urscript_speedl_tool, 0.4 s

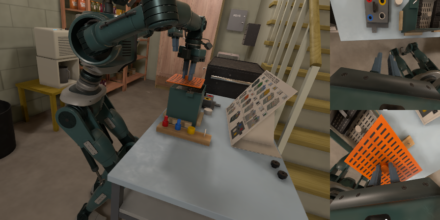R 122 182 823, 0 100 0, 69 0 -73, 21. L 81 117 1245, 14 98 -16, -54 -6 -84, 18. Base. Camera 433, 5 39 92, 99 -13 0

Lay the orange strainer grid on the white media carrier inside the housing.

speedl(in_tool([0.199, -0.119, 0.030, 0.01, 0.00, 0.05]), a=5) # right
rq_move(225) # right
speedl(in_tool([0.000, 0.000, 0.000, 0.00, 0.00, 0.00]), a=5) # left
rq_move(213) # left
set_base([0.000, 0.000, 0.000])
